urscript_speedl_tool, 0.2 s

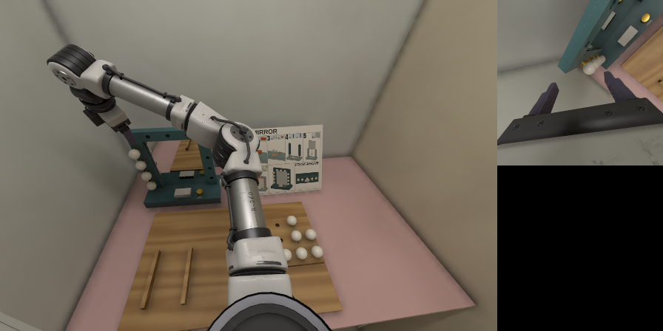R -398 304 498, -20 90 38, 75 39 -53, 86. Base. Head 15 42. Camera 668, 0 67 74, 100 0 0

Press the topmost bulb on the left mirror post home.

speedl(in_tool([0.024, -0.025, 0.007, -0.38, -0.21, 0.53]), a=5)
rq_move(55)
set_base([0.000, 0.000, 0.00])
set_head([0.00, 0.00])
